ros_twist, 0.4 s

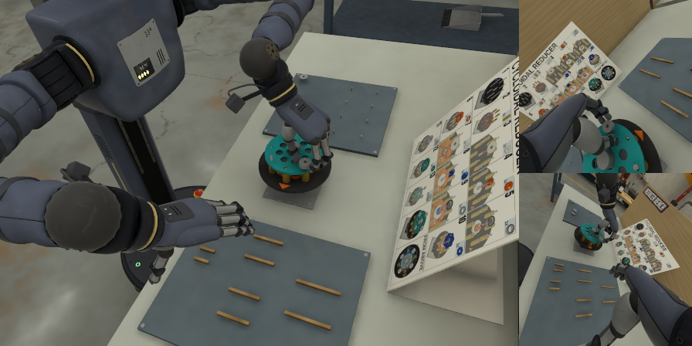R 539 -360 192, 0 0 -100, 34 94 0, 96, tips 15 -26 115, 21 119 115, 4 121 117, -12 121 113, -28 117 92. L 565 -59 116, 0 -1 -100, -100 10 0, 26, tips 15 -26 125, 24 -67 125, 6 -67 125, -10 -41 66, -22 -40 58. Base. Camera 830 -571 707, -41 55 -73, 85 51 -9

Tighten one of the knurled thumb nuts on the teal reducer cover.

right_twist: {linear: {x: 0.000, y: 0.000, z: 0.000}, angular: {x: 0.00, y: 0.00, z: 0.00}}
right_gripper: {position: 0.096}
right_thumb: {thumb_x: 0.000, thumb_y: 0.000, thumb_z: 0.000}
right_index: {index_x: 0.000, index_y: 0.000, index_z: 0.000}
right_middle: {middle_x: 0.000, middle_y: 0.000, middle_z: 0.000}
right_ring: {ring_x: 0.000, ring_y: 0.000, ring_z: 0.000}
right_little: {little_x: 0.000, little_y: 0.000, little_z: 0.000}
left_twist: {linear: {x: 0.000, y: -0.002, z: 0.001}, angular: {x: 0.02, y: -0.01, z: 1.76}}
left_gripper: {position: 0.016}
left_thumb: {thumb_x: 0.000, thumb_y: -0.015, thumb_z: 0.000}
left_index: {index_x: 0.000, index_y: 0.008, index_z: 0.000}
left_middle: {middle_x: 0.000, middle_y: 0.012, middle_z: 0.000}
left_ring: {ring_x: 0.000, ring_y: 0.000, ring_z: 0.000}
left_little: {little_x: 0.002, little_y: 0.003, little_z: 0.003}
cmd_vel: {linear: {x: 0.000, y: 0.000}, angular: {z: 0.000}}
